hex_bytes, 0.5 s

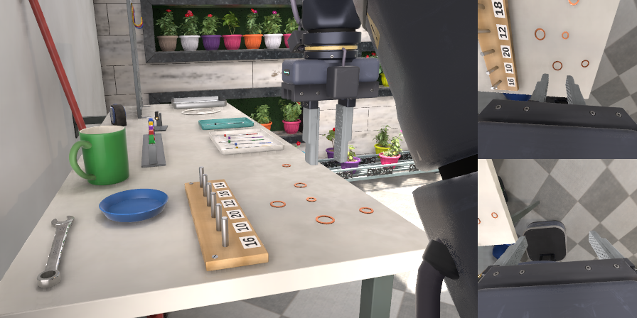R 388 53 534, 0 100 0, 97 0 22, 110. L 112 135 481, 0 100 0, 97 0 23, 30. Camera 1030, -1 28 96, 100 2 0

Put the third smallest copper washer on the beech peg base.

801805801800800800000867B23A77800800800B99
